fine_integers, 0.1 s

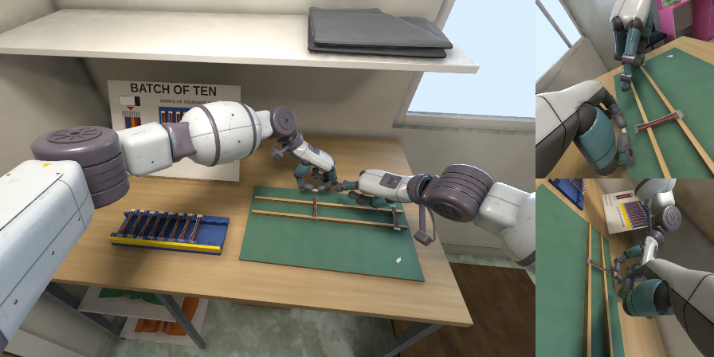R 662 -274 78, 41 -11 -91, 60 78 17, 0, tips 44 96 117, 40 136 150, 8 49 80. L 743 -151 24, -14 -6 -99, 3 100 -6, 3, tips 24 -40 133, 27 -72 136, 9 -56 79. Base. Head 0 46. Camera 203 0 630, 70 0 -72, 0 -100 0
66209,-27419,7849,9112,25498,493,0,4450,9583,11705,3985,13570,14992,773,4944,8040,74323,-15138,2381,-579,-30023,883,343,2435,-4001,13327,2727,-7211,13612,888,-5557,7882,0,0,0,-10,7980

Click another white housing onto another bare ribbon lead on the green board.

66870,-23497,7516,9080,25464,516,0,4453,9635,11756,3980,13569,14993,770,4945,8033,74262,-15162,2388,-537,-30097,894,0,2529,-4715,13057,2834,-6546,13264,886,-5559,7872,3,3,2,-8,7981
